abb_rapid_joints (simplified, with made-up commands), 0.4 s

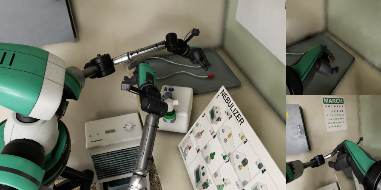R joints 83 10 -57 97 120 -42 5, 352 225 279, -63 63 -44, 37 75 55, 14, tips 15 27 125, 16 67 126, 6 43 74, -10 40 66, -22 39 60. L joints 60 63 -26 83 42 -72 97, 664 518 104, 61 -28 -74, -26 -95 15, 18, tips 15 -24 125, 15 -70 126, 7 -44 74, -10 -41 66, -22 -39 60. Torso joints 173. Base. Camera 487 -606 867, -9 77 -64, 100 6 -7
T_ROB_R: MoveAbsJ [83.3,10.2,-57.2,97.2,120.1,-42.4,5.1], v10, fine, tool0;
T_ROB_R: g_MoveTo 13.7;
T_ROB_R: Set_thumb [15.2,26.6,124.8];
T_ROB_R: Set_index [15.6,67.3,125.8];
T_ROB_R: Set_middle [6.2,43.4,74.0];
T_ROB_R: Set_ring [-9.9,40.2,65.9];
T_ROB_R: Set_little [-21.6,39.0,59.6];
T_ROB_L: MoveAbsJ [60.0,62.9,-25.5,82.8,42.4,-71.6,96.5], v10, fine, tool0;
T_ROB_L: g_MoveTo 18.0;
T_ROB_L: Set_thumb [14.9,-23.9,124.7];
T_ROB_L: Set_index [15.0,-70.1,125.9];
T_ROB_L: Set_middle [6.6,-43.6,74.5];
T_ROB_L: Set_ring [-9.5,-40.6,65.7];
T_ROB_L: Set_little [-21.6,-38.8,59.9];
Set_torso [173.0];
Set_base [0.0,0.0,0.0];

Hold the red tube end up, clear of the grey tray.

T_ROB_R: MoveAbsJ [83.3,10.1,-57.2,97.1,120.1,-42.4,5.1], v10, fine, tool0;
T_ROB_R: g_MoveTo 13.6;
T_ROB_R: Set_thumb [15.0,26.7,124.8];
T_ROB_R: Set_index [15.5,67.0,125.7];
T_ROB_R: Set_middle [6.1,43.8,73.4];
T_ROB_R: Set_ring [-9.9,40.2,66.0];
T_ROB_R: Set_little [-21.4,39.0,59.7];
T_ROB_L: MoveAbsJ [63.2,58.1,-31.2,80.9,23.6,-79.6,110.0], v80, fine, tool0;
T_ROB_L: g_MoveTo 17.7;
T_ROB_L: Set_index [14.8,-69.8,125.9];
T_ROB_L: Set_middle [6.6,-43.6,74.6];
T_ROB_L: Set_ring [-9.5,-40.6,65.8];
T_ROB_L: Set_little [-21.5,-38.8,59.1];
